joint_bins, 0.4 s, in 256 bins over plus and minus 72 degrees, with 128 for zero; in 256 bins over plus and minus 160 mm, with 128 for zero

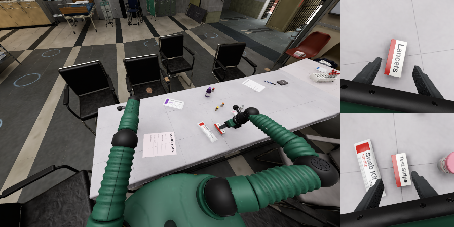R joints 104 75 76 100 107 -55 -13, 393 -574 109, 31 1 -95, 6 -100 0, 64. L joints -27 72 -25 44 3 65 84, 673 100 107, 14 34 -93, 92 -40 0, 72. Torso joints 628. Base. Camera 104 -30 848, 58 -21 -79, -34 -94 0

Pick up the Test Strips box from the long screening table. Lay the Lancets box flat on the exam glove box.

121 134 121 120 123 133 130 148 130 135 128 127 129 122 130 167 128 128 128 128
